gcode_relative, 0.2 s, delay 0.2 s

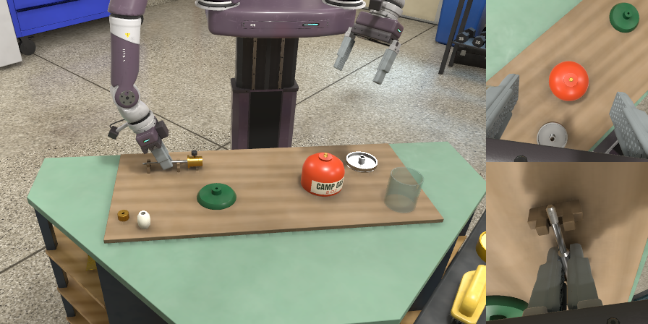R 374 -353 34, 0 38 -93, -100 0 0, 9. L 472 101 326, 30 -39 -87, -79 -62 0, 94. Base. Camera 1385 -281 711, -82 11 -56, 12 99 3

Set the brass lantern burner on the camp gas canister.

T1 G91 G1 X2.7 Y7.7 Z30.0 A-0.2 B-2.5 C2.7 S0.0
